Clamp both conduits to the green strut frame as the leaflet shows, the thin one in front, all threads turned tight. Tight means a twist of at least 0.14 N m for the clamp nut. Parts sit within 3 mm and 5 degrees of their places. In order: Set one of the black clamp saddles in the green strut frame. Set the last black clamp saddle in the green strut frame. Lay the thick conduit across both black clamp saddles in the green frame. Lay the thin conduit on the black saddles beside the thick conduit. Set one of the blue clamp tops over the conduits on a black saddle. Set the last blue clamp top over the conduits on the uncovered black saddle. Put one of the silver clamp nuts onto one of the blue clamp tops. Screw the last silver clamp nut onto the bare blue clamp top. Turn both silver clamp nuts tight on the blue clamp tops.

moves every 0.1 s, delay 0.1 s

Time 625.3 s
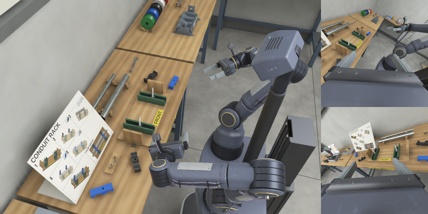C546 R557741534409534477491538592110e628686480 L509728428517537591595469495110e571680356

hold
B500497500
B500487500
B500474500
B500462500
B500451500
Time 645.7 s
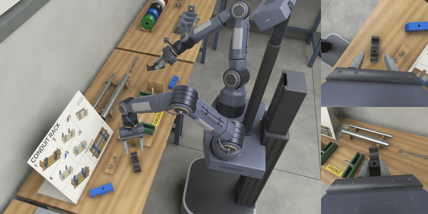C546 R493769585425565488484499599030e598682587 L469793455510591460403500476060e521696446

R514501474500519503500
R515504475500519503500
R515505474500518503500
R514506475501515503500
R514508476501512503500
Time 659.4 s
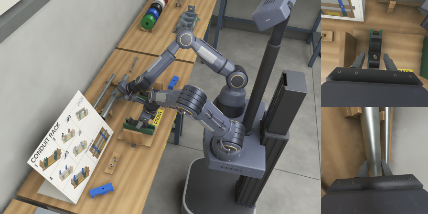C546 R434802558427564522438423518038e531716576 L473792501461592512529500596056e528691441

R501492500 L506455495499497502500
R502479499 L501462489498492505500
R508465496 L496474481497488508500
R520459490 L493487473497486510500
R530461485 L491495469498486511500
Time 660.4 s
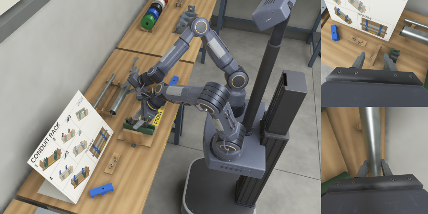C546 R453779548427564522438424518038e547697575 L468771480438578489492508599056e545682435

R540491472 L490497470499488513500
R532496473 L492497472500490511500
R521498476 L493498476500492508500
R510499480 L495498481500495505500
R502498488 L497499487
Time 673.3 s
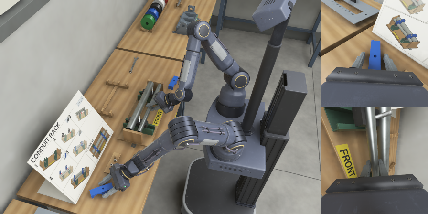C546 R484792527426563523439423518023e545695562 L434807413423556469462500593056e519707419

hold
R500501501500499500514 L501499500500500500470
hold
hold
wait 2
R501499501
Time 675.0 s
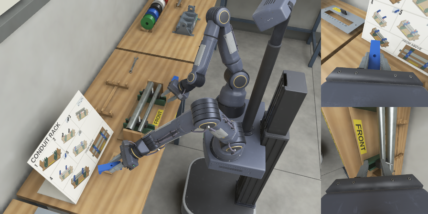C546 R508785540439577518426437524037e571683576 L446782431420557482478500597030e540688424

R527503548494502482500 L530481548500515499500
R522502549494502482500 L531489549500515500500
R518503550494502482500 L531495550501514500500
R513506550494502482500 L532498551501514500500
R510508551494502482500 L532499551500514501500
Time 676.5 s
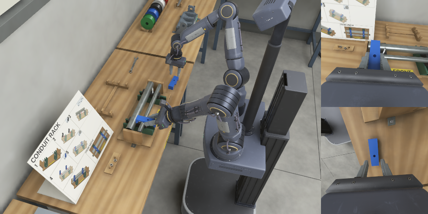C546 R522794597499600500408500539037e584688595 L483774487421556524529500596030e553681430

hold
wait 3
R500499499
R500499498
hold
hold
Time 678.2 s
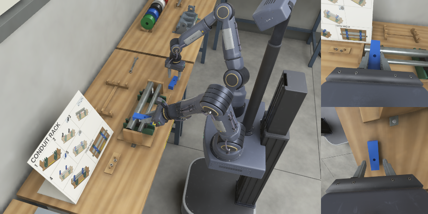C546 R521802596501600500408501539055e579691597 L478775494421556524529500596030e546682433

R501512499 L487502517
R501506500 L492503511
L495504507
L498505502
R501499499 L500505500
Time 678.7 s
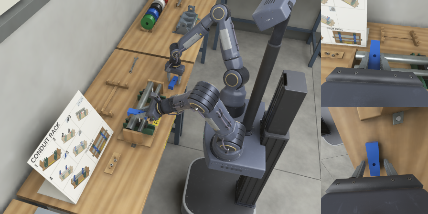C546 R521808596500600500408500539056e576693599 L471777502421556523528500596030e537685439

L501506499
R501499499500499500500 L501505500
L501504499500500500504
hold
L501499499
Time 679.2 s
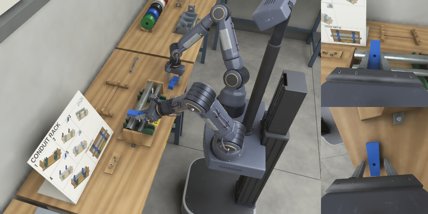C546 R521808596500600500407500538056e576693599 L471780502421556523528500596030e534687440

hold
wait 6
L501510499
L501519499
L501522499
L501516499
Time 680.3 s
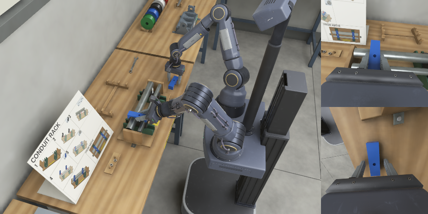C546 R521808596500600500407500538056e576693599 L471783502421556523528500596030e531689441

L501508499
hold
hold
R501499500500500500470 L501501499500500500526
hold
hold
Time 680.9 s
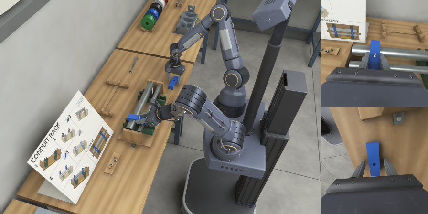C546 R521808596500600500407500538056e576693599 L471787502421556523528500596030e527692442

hold
hold
hold
R501497499 L502497499
R500485499500500500495 L510488496
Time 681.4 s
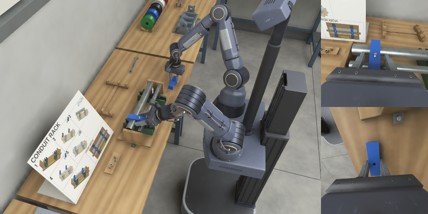C546 R521808596500600500407501538030e576693599 L471788502421556523528500596056e526692442

R499472498500501500500 L517478493
R498463495500506501500 L514472488501499498500
R496461492500512501500 L505474484502498495500
R495466491500517500500 L493482480504495491500
R494473491500519499500 L486491477506493487500
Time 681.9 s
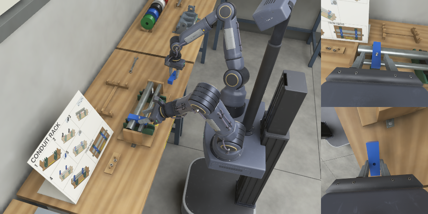C546 R520794595500600500411500545030e583688595 L476778497422558523527498596056e540684437

R494478492500519500500 L483498476506491485500
R495479492500519500500 L484500476506490485500
R495479492500519500500 L485500477506489485500
R495480492500518500500 L485501477506489485500
R494480491500518500500 L485502477505489485500
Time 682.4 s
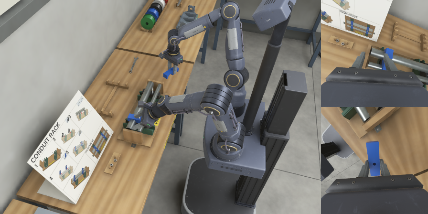C546 R517782591500600500431500573030e585685590 L467776486435574518509484598056e547682433

R494480490500519500500 L485502476505489484500
R492481488500520500500 L485502476504488484500
R491483486500519500500 L486502476504487485500
R490486485500519500500 L486504477503487485500
R489490484500519500500 L486504477502487485500
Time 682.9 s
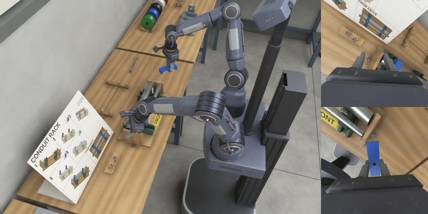C546 R513772585500600500460500592030e585684588 L458777474455588513483477596056e541686428

R488494483500519500500 L486505477502487486500
R488498482500519500500 L486507477501486486500
R487500481500519500500 L486511477500486486500
R487502481500519500500 L487513478499485486500
R487503482500519501500 L489517480499486487500
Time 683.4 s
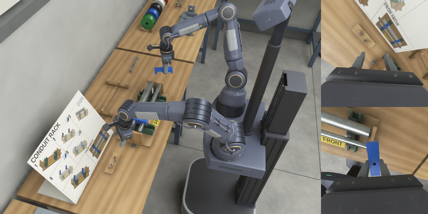C546 R506770577500600500493500600030e579684586 L450781462477597507455483587056e530693428

R488505482500519501500 L491520483498486487500
R488506481500517500500 L493525486498487488500e471528501
R488507482500514500500 L494527489498489491500e475527499
R489507483500510500500 L496524491498493494500
R491506487 L497517494
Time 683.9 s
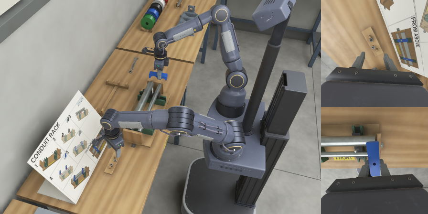C546 R499773567500600500524500597030e570686583 L445793454498600501433498574056e516706429

R496503493499502501500 L499508497499499500500
hold
R501499500
hold
hold
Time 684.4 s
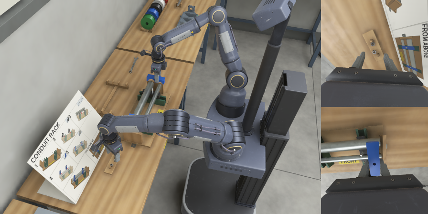C546 R496775564499600499529501596030e567687582 L444797452500600499431500572056e513709429

hold
hold
hold
R502500501 L501499501
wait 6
R495500490 L501499500500490500470
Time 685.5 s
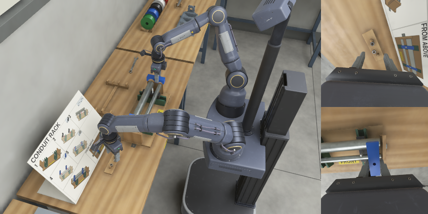C546 R496775564500600499529501596030e567687582 L444797452500600499431500572056e513709429

R489501481501500499500 L501499500500479500500e499504497
R487502477 L501499500500470500500
R489503480 L501500500500466500500
R493503487 L501498501500468500500e499501500
R497504493 L501499501500473500500
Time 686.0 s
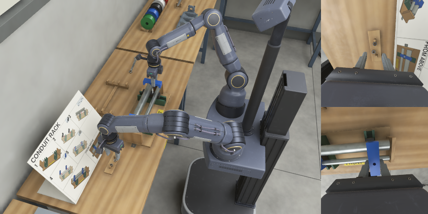C546 R491776556501600500529499596030e560689579 L444798452500600500409500541037e513709430

R499505496 L502502500500481500500
R500506499 L502505501500487500500
R501506501 L503507501500489500500
R501505501 L503507501500489500500
L503507501500488501500
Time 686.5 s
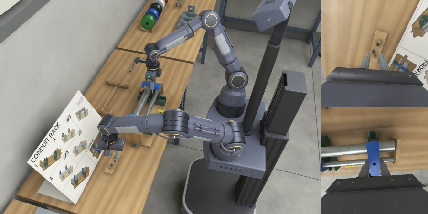C546 R490779554501600500529500596030e558690578 L445799453500600500400500508026e513709430

L502507501500488501500e498505497
L502507501500489500500e497507494
L502507500500491500500e496507495
L502509501500494500500
L502512501
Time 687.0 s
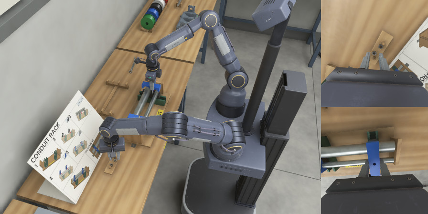C546 R490780554501600500529500596030e558690579 L445803453500600500401500489026e512711428

R501500500 L502512500
L501509500
L501504500
hold
hold
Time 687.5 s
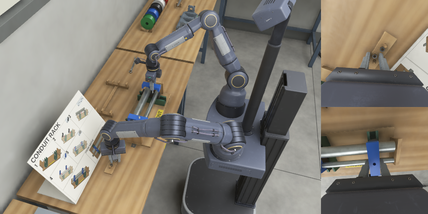C546 R490780554501600500529500596030e558691578 L446808453500600500401500486026e511713428

R501510500
R501519500
R501521501
R501515501
R502507500
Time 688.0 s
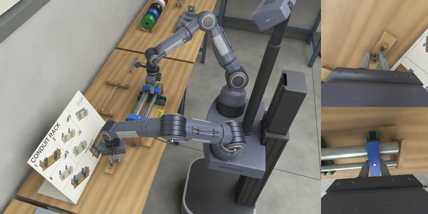C546 R490787554501600500529500596030e555692579 L446808453500600500401500486026e511713428

R501502500
hold
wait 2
R502500500500500500526 L501501500500500500484
hold
hold
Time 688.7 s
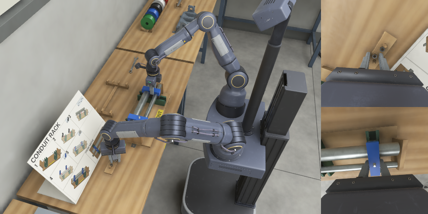C546 R490788554500600500529500596030e555693579 L446808453500600500401500486026e511713428

hold
hold
hold
R500494501 L502496501500500500496
R501481501 L503483504
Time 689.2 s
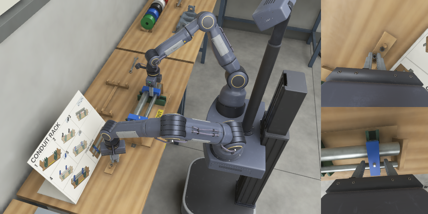C546 R490788554500600500529500596056e555693579 L445808453500600500401500486013e511713428

R502469504500497500500 L505469511500502500500
R505465510500491500500 L510461522500506500500
R507472516500485500500 L515462531500511500500
R508482519500482500500 L516465535500516500500
R509492520500481500500 L515469533500518500500
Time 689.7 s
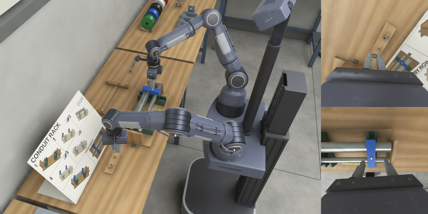C546 R491775557500600500518500598056e561689581 L449795461500600500400500494012e515706430

R508497520500481500500 L514472531500519500500
R508498520500481500500 L515475531500519500500
R509498520500480500500 L516478532500519500500
R509499521500480500500 L516480534500519500500
R509499521500480500500 L516482535500520500500
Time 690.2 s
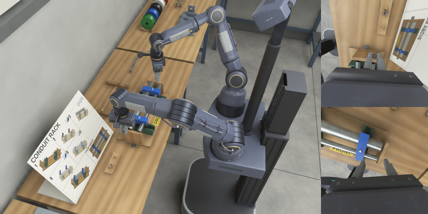C546 R495773568500600500483500599056e567689586 L457781477500600500404500527012e519700435

R508500520500481500500 L516485537500520500500
R508500520500481500500 L517489537500519500500
R509499520500481500500 L517493537500519499500
R509499520500481500500 L518495538501519499500
R509499520500480500500 L518497538501519500500
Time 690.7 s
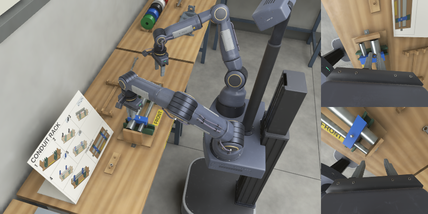C546 R499773578500600500450500587056e573689590 L465774496500600500419500559012e519698441

R508500520500480500500 L518499538501519500500
R509500520500480500500 L518500538500520500500
R508499520500481500500 L517500538500519500500
R509499520500481500500 L518501539500519501500
R509499520500481500500 L518502538501519501500
